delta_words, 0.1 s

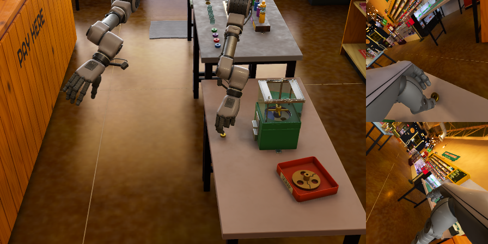R -360 894 1400, -36 90 -24, -35 -37 -86, 96, tips 15 -12 123, 26 105 124, 5 106 125, -16 106 122, -40 102 103. L 156 1130 1540, -1 100 -1, 47 1 88, 30, tips 15 -25 124, 22 -70 126, 5 -69 125, -11 -40 66, -27 -38 60. Base. Camera 1179, 0 58 81, 100 1 0

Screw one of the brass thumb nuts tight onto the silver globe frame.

R right 0 tipaway 0t500500500 L right 1 down 3 tipaway 0 close 1t500500500i500501500m500500501r500500501l500500501 B500500500
